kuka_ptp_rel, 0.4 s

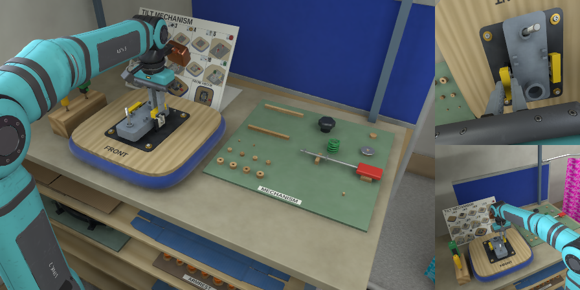R joints 31 -4 106 0 78 13, 533 -285 140, 0 0 -100, 70 72 0, 14. Base. Camera -415 -235 739, 76 -18 -63, -24 -97 -1

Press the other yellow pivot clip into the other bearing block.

PTP_REL {A1 -0.01, A2 0.12, A3 0.28, A4 0.00, A5 -0.40, A6 0.01}
GRIP(7.8)
